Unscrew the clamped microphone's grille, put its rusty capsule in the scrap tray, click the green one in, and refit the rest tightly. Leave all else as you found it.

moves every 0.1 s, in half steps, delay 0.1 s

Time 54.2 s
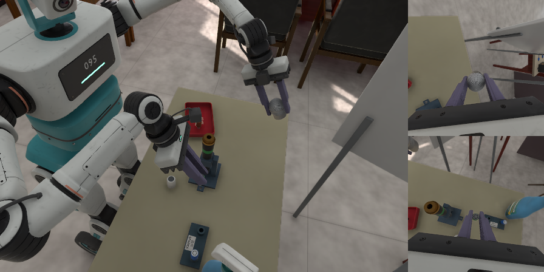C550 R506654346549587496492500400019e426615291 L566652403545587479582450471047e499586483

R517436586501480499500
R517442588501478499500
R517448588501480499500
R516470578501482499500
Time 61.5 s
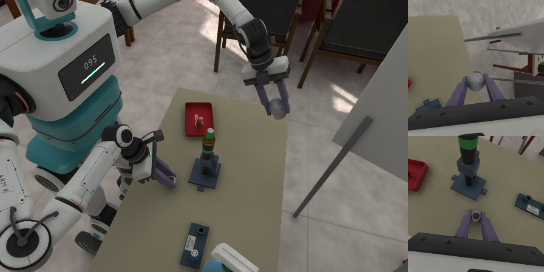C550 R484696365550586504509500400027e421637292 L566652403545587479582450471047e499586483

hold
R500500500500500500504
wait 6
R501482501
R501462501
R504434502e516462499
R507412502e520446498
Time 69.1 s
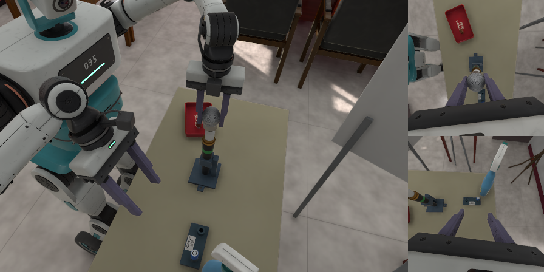C550 R474637320542589483464500407071e398606280 L510637376500600500599500486047e493575449

L501528499
L500538500
L500542500
L500538500
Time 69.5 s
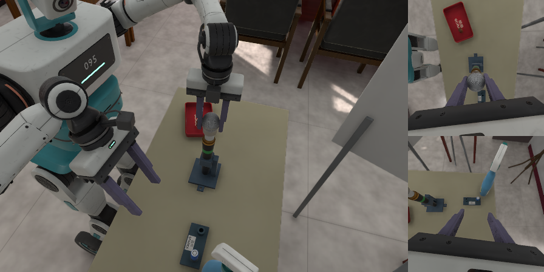C550 R475637320542589483464500407071e398605280 L510643376500600500599500486047e494576449

L500528500
L500520500
L500516500500508500500
L500510500500546500500
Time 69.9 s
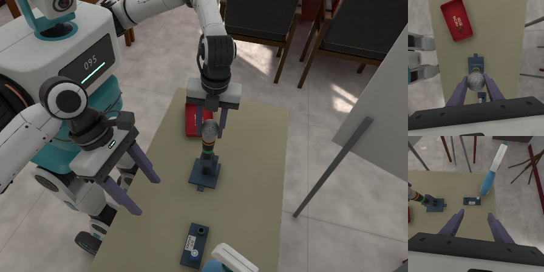C550 R474637320542589483464500407071e398605280 L510649375500600500599500485047e496579449

L500504500500588500500
L500504500500608500500e507514502
L500504500500612500500
L500504500500614500500
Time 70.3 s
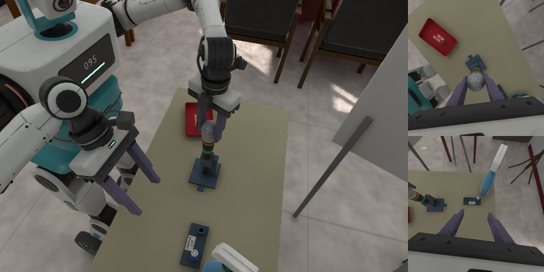C550 R474637320542589483464500407071e398605280 L510649375500600500570500429047e497581449

L500504500500614500500
L500504500500614500500
L499504501500614500500
L499504501500614500500
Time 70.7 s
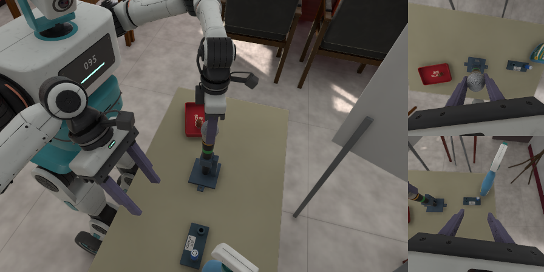C550 R474637320542589483464500407071e398606280 L510649375500600500493500400047e499585449

L499504501500612500500
L499504501500612500500
L500504503500614500500
L500504503500614500500
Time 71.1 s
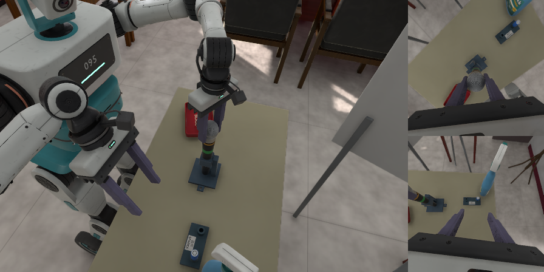C550 R474637320542589483464500407071e398606280 L510649375500600500421500439047e500589449

R500500500 L500504503500614500500
L500504503500614500500e503508500
L500504503500612500500
L500504503501612499500
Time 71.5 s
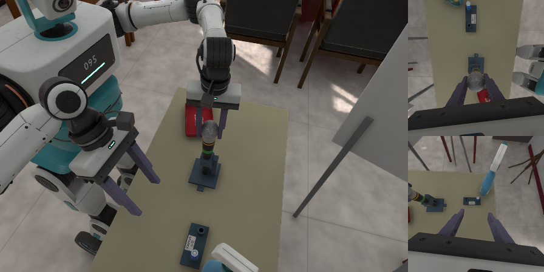C550 R474637320542589483464500407071e398606280 L510649375500600500402500519047e501592450

L500504503501614499500
L500504503500614500500
L501504501500614500500
L501504501501614499500
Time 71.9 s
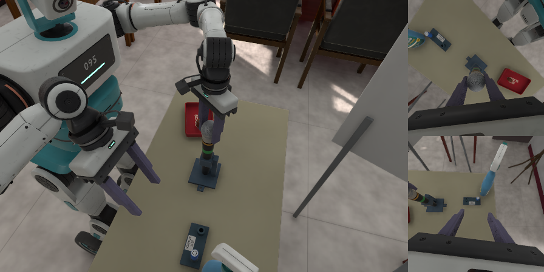C550 R474637320542589483464500407071e398606280 L510649375500600500449500586047e502595449

L501504501501612499500
L501504501500612500500
L501504501500614500500
L501504501501614499500
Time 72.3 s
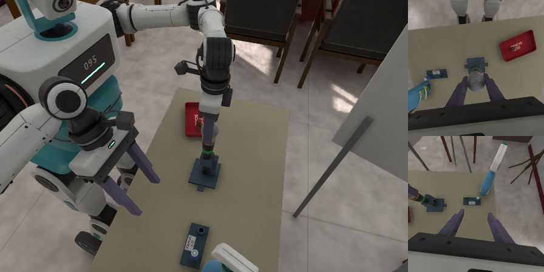C550 R474637320542589483464500407071e398606280 L510650375500600500530500595047e502597449

L501504501501612499500
L501504501501612499500
L501504501501606499500
L501504501501568499500
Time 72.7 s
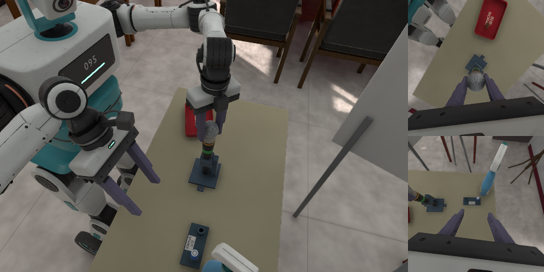C550 R474637320542589483464500407071e398606280 L510650375500600500591500542047e503599448

hold
hold
hold
L500500500500500500500
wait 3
L500500500500500500513
hold
hold
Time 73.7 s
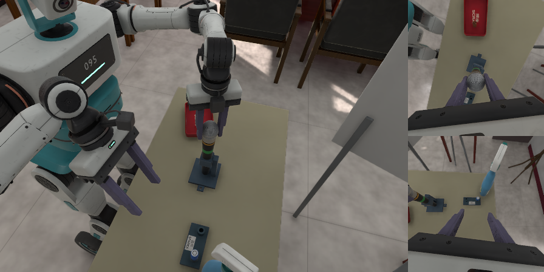C550 R474637320542589483464500407071e398606280 L510650375500600500597500523047e503600448

hold
hold
hold
L500500500500484500500
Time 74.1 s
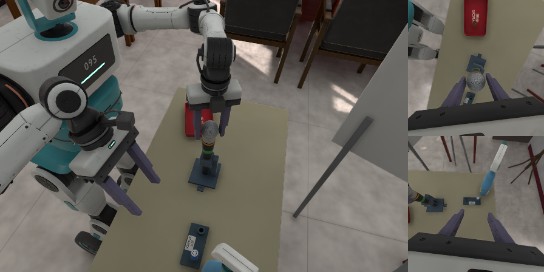C550 R474637320542589483464500407071e398606280 L510650375500600500597500523060e503600448

L500500500501440499500
L500500503501404499500
L499500501500390500500
L500500500499388501500
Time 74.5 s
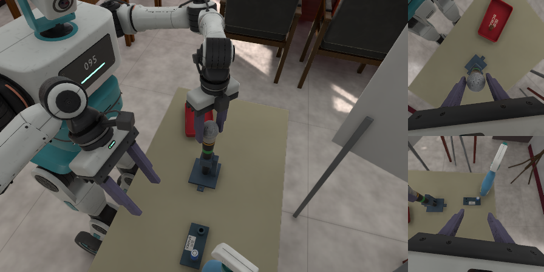C550 R474637320542589483464500407071e398606280 L510650376500600500574499567060e503599448

L500500500500388500500
L500500500500388500500
L500500500500388500500
L500500500500388500500
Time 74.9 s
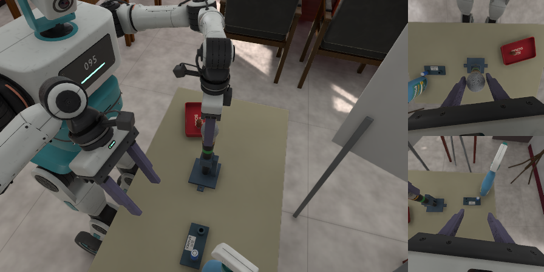C550 R474637320542589483464500407071e398606280 L510650376500600500498500600060e502598448

L500500500500388500500
L500500500499388499500e497484506
L500500500499388499500
L500498500500388500500
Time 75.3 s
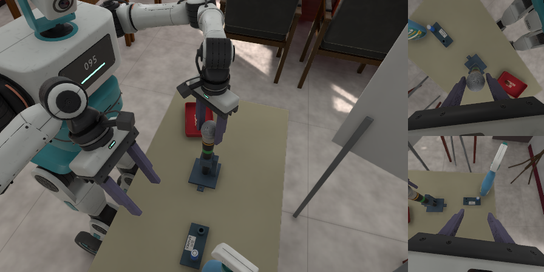C550 R474637320542589483464500407071e398606280 L510650376501600500424500565060e502595449

L500500500499390501500
L501500499499390499500
L500500500500388500500
L499500499500388500500
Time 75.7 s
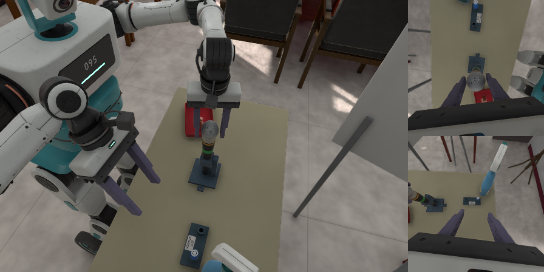C550 R474637320542589483464500407071e398606280 L510650375501600500401501487060e501593449

L500500500500388500500
L500500500499388499500
L500500500499388499500
L500500500500388500500e493480504
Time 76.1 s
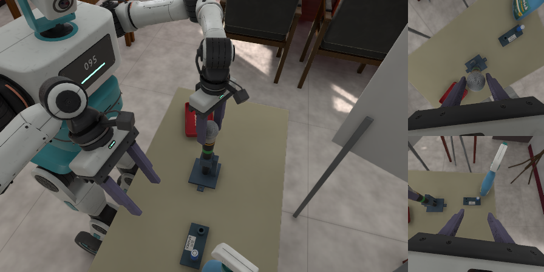C550 R474637320542589483464500407071e398606280 L510650375501600500444500417060e501591449

L500500500500388500500
L500500500500388500500
L500500500499390501500
L500500500500388500500
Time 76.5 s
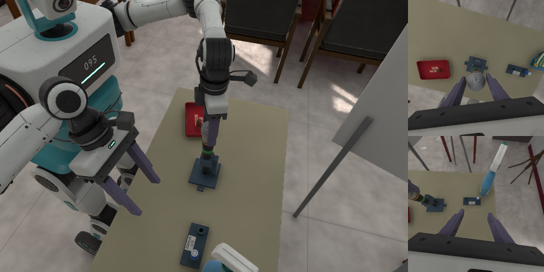C550 R474637320542589483464500407071e398606280 L510650375500600500525500403060e499587450

L500500500500388500500
L500498500500388500500
L500500500500388500500
L500500500500406500460
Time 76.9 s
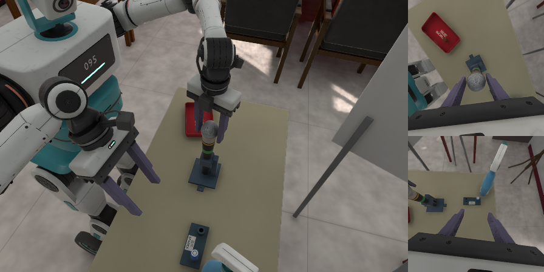C550 R474637320542589483464500407071e398606280 L510650376500600500589500455060e498584450

L500500500500450500460
L500500500500486500460
L500500500500498500460
L500500500500500500490
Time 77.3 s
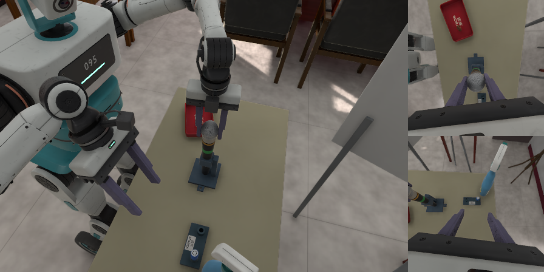C550 R474637320542589483464500407071e398606280 L510650375500600500599500487048e497582449

L500500500500502500490
L500500500500518500490
L500500500500560500500
L499500501500598500500
L499500501500610500500
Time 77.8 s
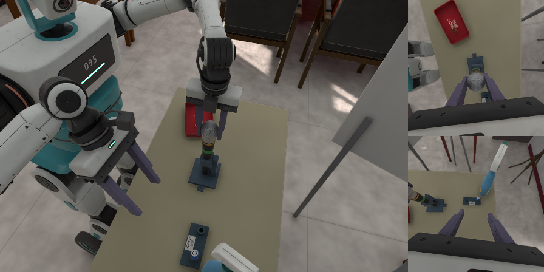C550 R474637320542589483464500407071e398606280 L510650375500600500594500467048e498583450

L499500501500612500500
L499500501500612500500
L499500501500612500500e504510499
L499500501500612500500
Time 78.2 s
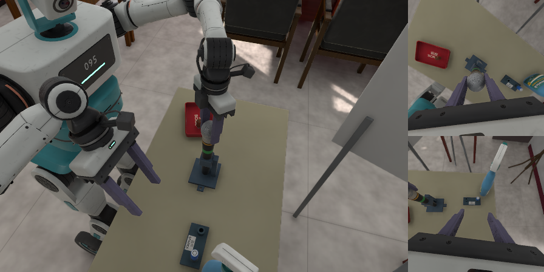C550 R475637320542589483464500407071e398606280 L510650375500600500538500408048e499587450

L499500501500612500500
L499500501500612500500
L497500503500612500500
L497500503500612500500
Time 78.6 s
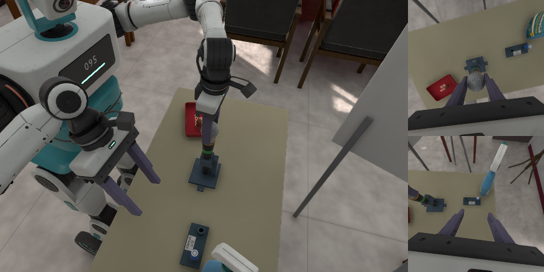C550 R475637320542589483464500407071e398606280 L510650375500600500456500410048e500590450

L497500503501612501500
L498500504503612500500
L498500504501612499500
L500500503500612500500
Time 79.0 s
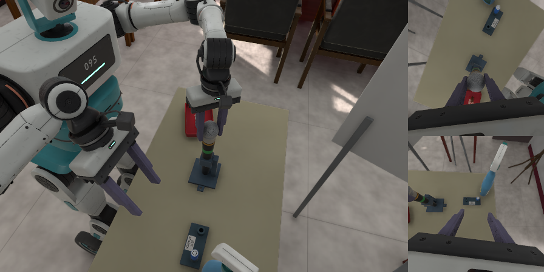C550 R475637320542589483464500407071e398606280 L510650375500600500404500473048e501593449

L500500503501612499500
L500500503501612499500
L500500503500612500500
L500500503500612500500e501502501
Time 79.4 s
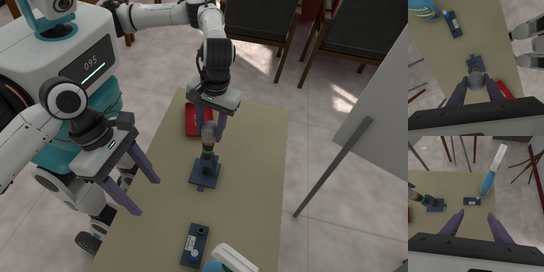C550 R474637320542589483464500407071e398606280 L510650375500600500416500554048e502596449

L500500503500612500500
L500500503501612499500
L500500503501612499500
L501500501500612500500
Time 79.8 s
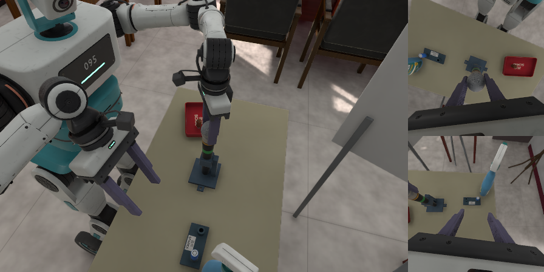C550 R474637320542589483464500407071e398606280 L510650375500600500485500599048e502597449

L501500501500610500500
L501500501500610500500
L501500501500612500500
L500500500500612500500
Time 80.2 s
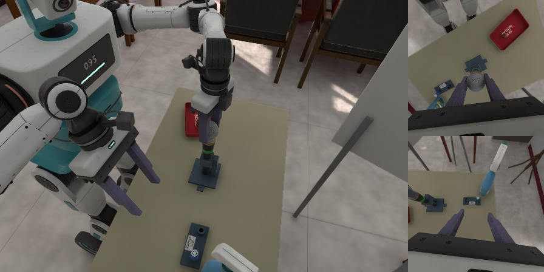C550 R474637320542589483464500407071e398606280 L510650375500600500564500577048e503599449

L500500500500594500500
L500500500500552500500
hold
hold
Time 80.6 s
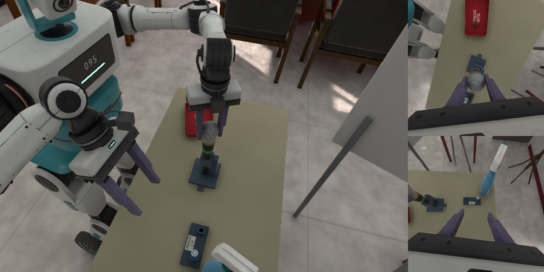C550 R474637320542589483464500407071e398606280 L510650375500600500597500523048e503600448

L500500500500500500512
hold
hold
hold
hold
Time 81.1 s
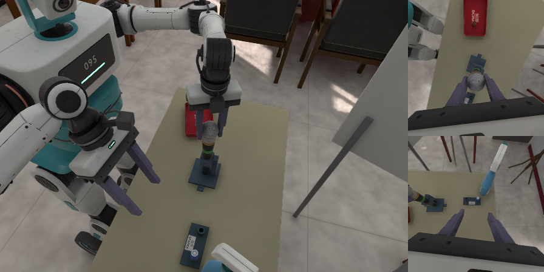C550 R474637320542589483464500407071e398606280 L510650375500600500597500523058e503600448

hold
L500500500500496500500
L500500500500462500500
L500500500500418500500
L500500500500394500500
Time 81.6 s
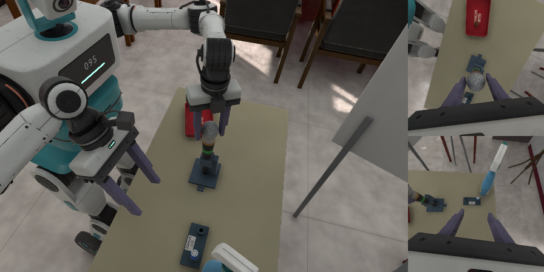C550 R474637320542589483464500407071e398606280 L510650375500600500594500534060e503600448

L500500500500390500500
L500500500500388500500
L500500500500388500500e497486503
L500500500500388500500
